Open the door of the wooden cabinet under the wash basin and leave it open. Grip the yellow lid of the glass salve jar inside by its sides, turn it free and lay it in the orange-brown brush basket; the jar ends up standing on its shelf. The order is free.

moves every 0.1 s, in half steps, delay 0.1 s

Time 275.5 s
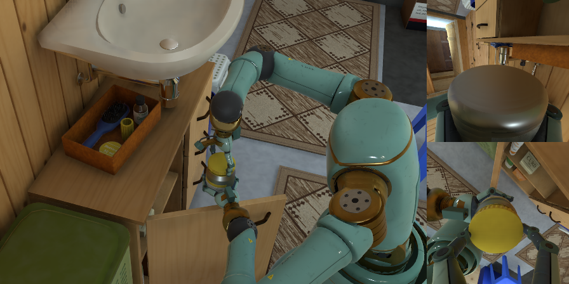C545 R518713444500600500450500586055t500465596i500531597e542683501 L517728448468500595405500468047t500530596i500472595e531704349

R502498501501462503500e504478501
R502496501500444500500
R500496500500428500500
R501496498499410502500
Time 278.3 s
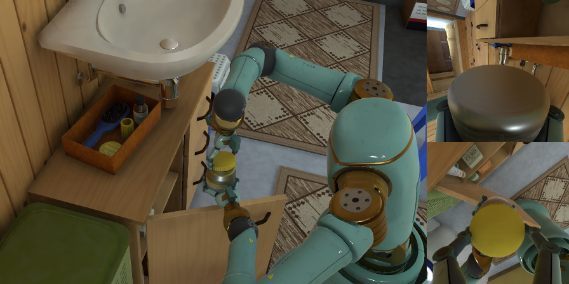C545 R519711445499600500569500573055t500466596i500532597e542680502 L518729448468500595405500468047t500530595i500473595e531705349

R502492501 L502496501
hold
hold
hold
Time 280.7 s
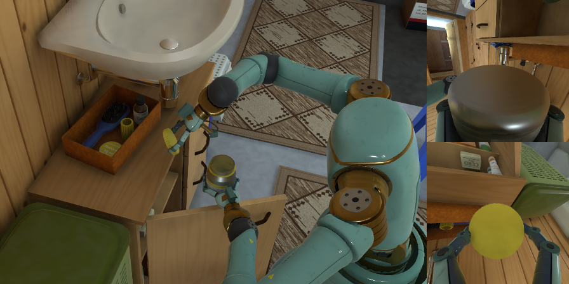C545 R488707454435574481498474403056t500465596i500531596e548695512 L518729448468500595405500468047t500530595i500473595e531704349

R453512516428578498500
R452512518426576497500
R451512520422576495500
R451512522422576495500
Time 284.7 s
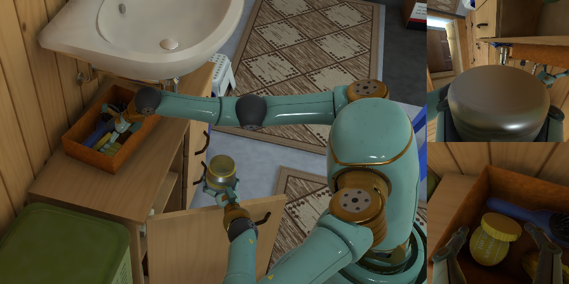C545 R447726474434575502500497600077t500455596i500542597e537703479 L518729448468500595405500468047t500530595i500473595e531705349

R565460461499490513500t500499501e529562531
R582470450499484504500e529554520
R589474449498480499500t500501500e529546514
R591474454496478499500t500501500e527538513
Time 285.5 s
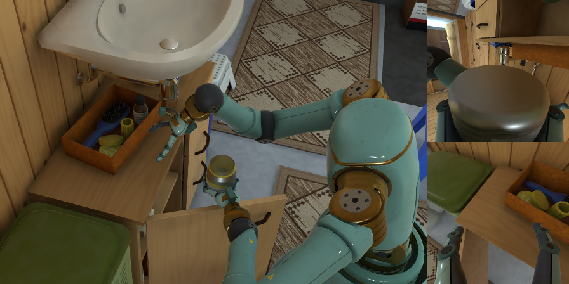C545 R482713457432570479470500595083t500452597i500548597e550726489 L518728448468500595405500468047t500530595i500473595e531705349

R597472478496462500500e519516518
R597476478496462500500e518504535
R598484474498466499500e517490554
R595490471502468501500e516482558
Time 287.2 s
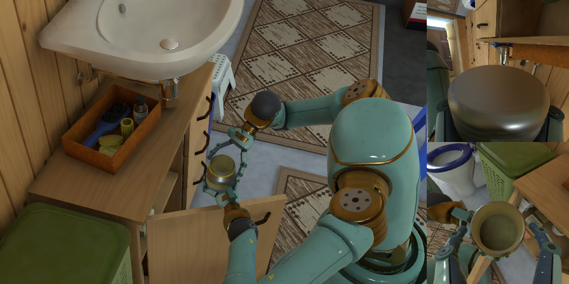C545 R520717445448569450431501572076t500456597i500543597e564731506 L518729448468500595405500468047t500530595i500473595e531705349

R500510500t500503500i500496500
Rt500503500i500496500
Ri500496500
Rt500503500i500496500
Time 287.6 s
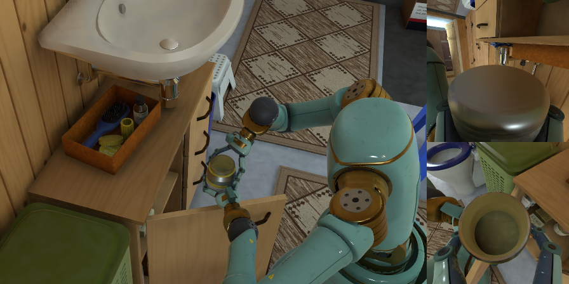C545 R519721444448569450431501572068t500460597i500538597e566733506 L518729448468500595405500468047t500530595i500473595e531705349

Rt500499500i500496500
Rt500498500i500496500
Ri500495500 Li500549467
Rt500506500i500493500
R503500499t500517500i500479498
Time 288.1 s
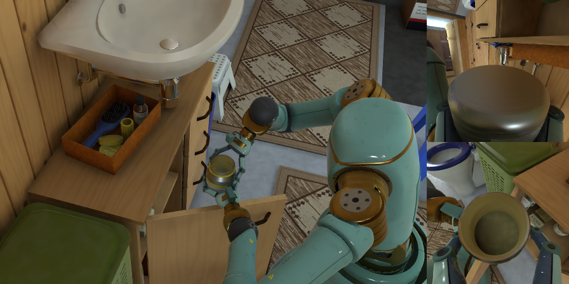C545 R519721444448569450431500572065t500459597i500535597e566733506 L518729448468500595405500468047t500530595i500473595e531705349

Rt500526498i500467493
Rt500525498i500463491
R502498501t500526497i500462489
hold
Lt500472494i500542480
Lt500490500i500517498
Lt500501500i500499500
Lt500503500i500497500
Lt500504500i500496500
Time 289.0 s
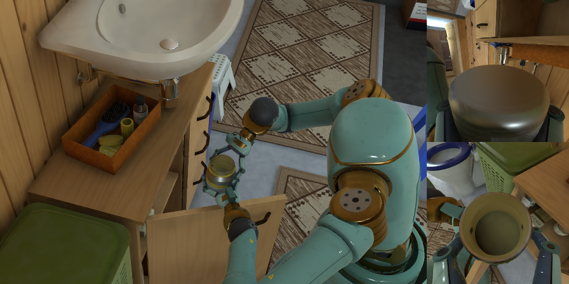C545 R519721444448569450431500572060t500463597i500534597e566733506 L518729448468500595405500468051t500533595i500471595e531705349

Lt500513501i500484501
Lt500516500i500480500
Lt500513500i500480498
Lt500505500i500487497
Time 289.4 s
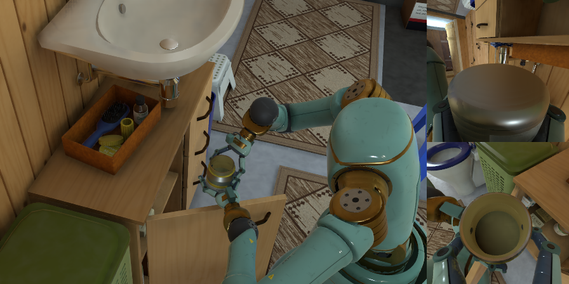C545 R519721444448569450431500572060t500463597i500534597e566733506 L518728448468500595405500468077t500545596i500457597e531704349

hold
Li500498500
R501498503 L504498495t500498501i500502502
R500498504 L506498485t500496502i500507504
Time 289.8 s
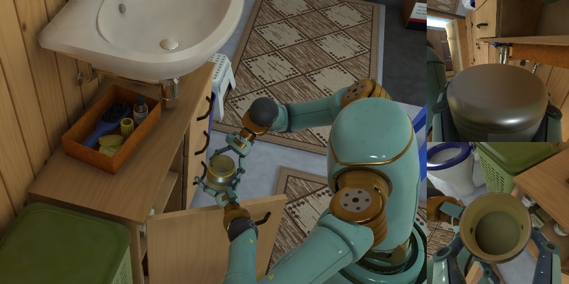C545 R519721444448569450431500572060t500463597i500534597e566733506 L518728448468500595405500468083t500550596i500444593e531704349

R499498508 L512498470t500489503i500519507
R497504514 L518498455t500488503i500520506
R493518523502506501500 L522500444t500501499i500503500
R489534534502512501500 L522498438t500496501i500510501
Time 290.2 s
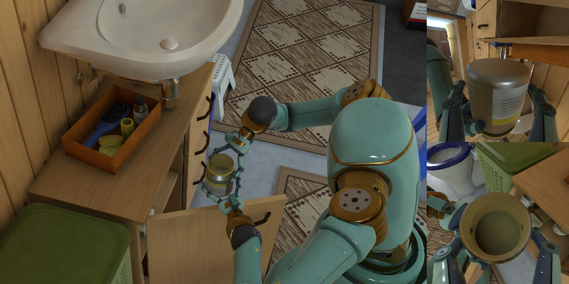C545 R519722446448569450431500572060t500463597i500534597e567733507 L520728442468500595405500468073t500541598i500458600e536703343

R482556547499520502500 L512498436t500507498i500493497
R474572554499528502500 L499498437i500494497
R468578554500532500500 L493500441t500506498
R467580551500532500500 L494500444i500495498
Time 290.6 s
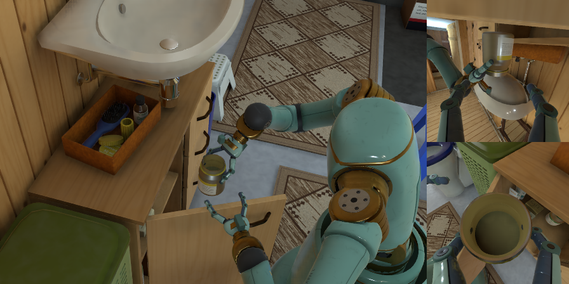C545 R513736457440569460445500583060t500463597i500534597e581738511 L522728426468500595405500468078t500545597i500456598e550696332

R467580551500532500500 L496498451
R467580551500532500500 L496498460
R469580552500532500500 L496498471
R470580555499532502500e517514485 L499498480
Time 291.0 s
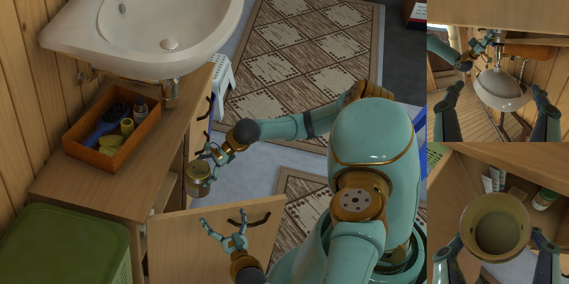C545 R506752467433569474464500593060t500463597i500534597e587742509 L520729417468500595405500468083t500547597i500453597e556693328

R470578555499530502500
R472578556500530500500 L501498498
R470578555500532500500
R465576551500532500500
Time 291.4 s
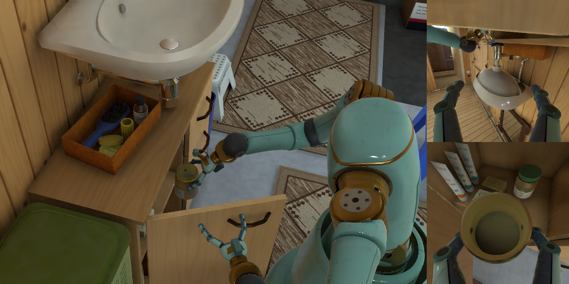C545 R499770480428569490486500599060t500463597i500534597e589745505 L520729414468500595405500468083t500547596i500453597e558692328

R447562542500532500500
R432544531502528501500e429498455
R430526520502518501500e425484466
R438512510
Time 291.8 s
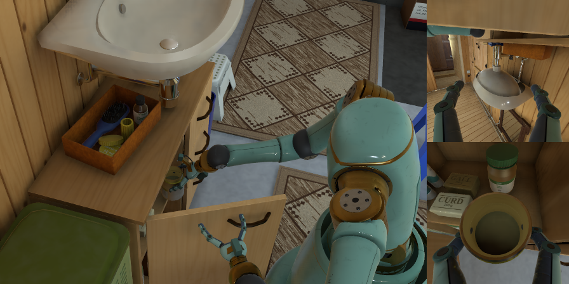C545 R487785490428569507510500600060t500463597i500534597e580747496 L520729414468500595405500468083t500547596i500453597e558692328

R457508505
R475512503
R489510502
R497506501
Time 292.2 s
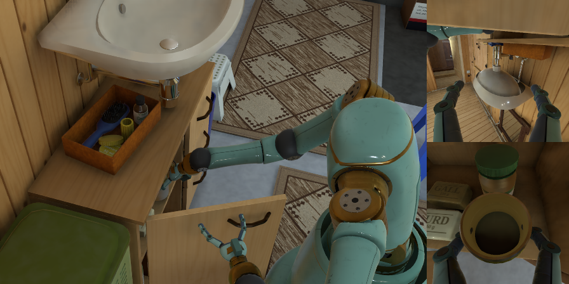C545 R477789491429569510513499599060t500463597i500534597e569743491 L520728414468500595405500468083t500547596i500453597e558692328

hold
hold
hold
R504498500t500519499i500471495
Rt500507500i500490500
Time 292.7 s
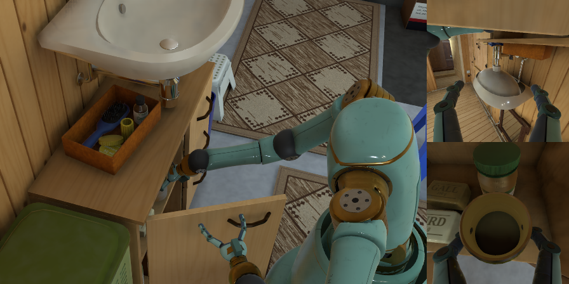C545 R477790491428569510513499599060t500463597i500534597e569743491 L520728414468500595405500468083t500547596i500453597e558692328

R506498500t500499500i500501500
R509498499t500497500i500503500
R518494498t500495500i500504500
R531488497t500487499i500514500
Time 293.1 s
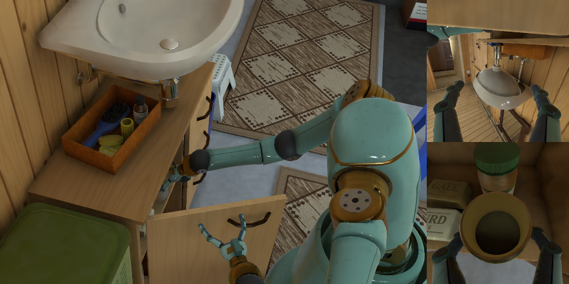C545 R478790491428569510513499599065t500461596i500536597e570743491 L520728414468500595405500468083t500547596i500453597e558692328

R552480494t500490500i500512500
R570472491t500494500i500508500
R577466489e573516527
R576462491t500501500
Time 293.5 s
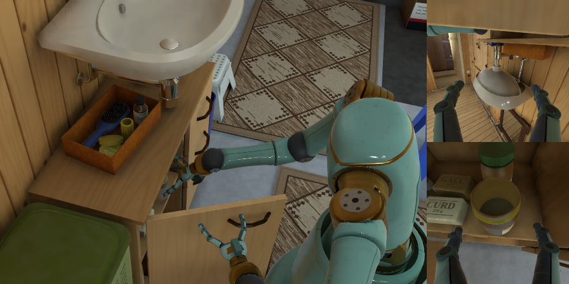C545 R488786490428569510512499599083t500450596i500549597e581748494 L520728414468500595405500468083t500547596i500453597e558692328

R575460491t500501500
R570462491
R559468493
R545474496
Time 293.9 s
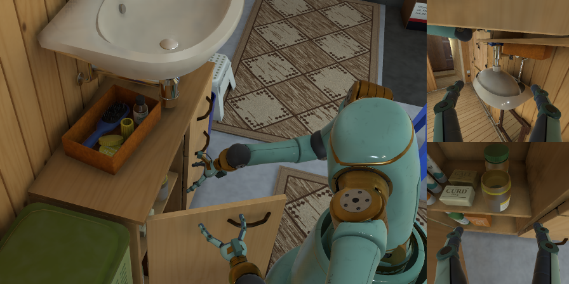C545 R504778488428569510513499599083t500451596i500549597e597749499 L520728414468500595405500468083t500547596i500453597e558692328

R525486497
hold
hold
R500498500
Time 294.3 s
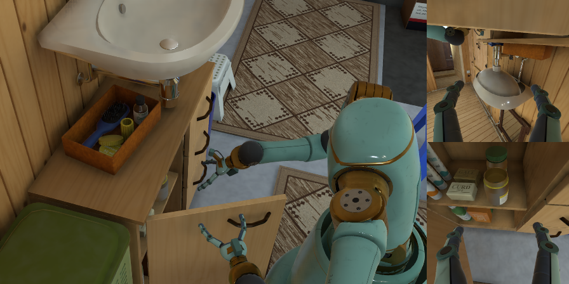C545 R510775487428569510513499599083t500451596i500549597e602749500 L520728414468500595405500468083t500547596i500453597e558692328

hold
hold
hold
hold
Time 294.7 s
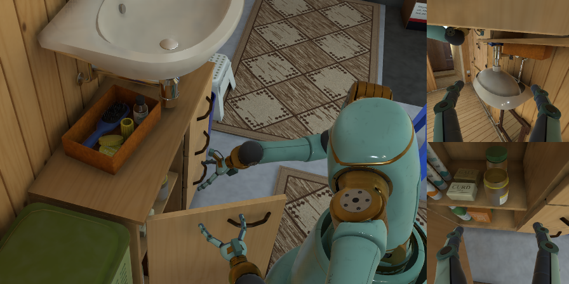C545 R510774487428569510513499599083t500451596i500549597e602749500 L520728414468500595405500468083t500547596i500453597e558692328

hold
hold
hold
hold
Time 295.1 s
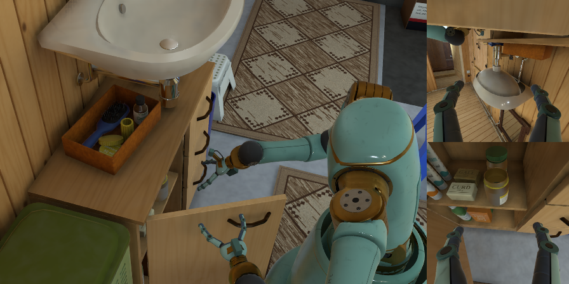C545 R510774487428569510513499599083t500451596i500549597e602749500 L520728414468500595405500468083t500547596i500453597e558692328

done
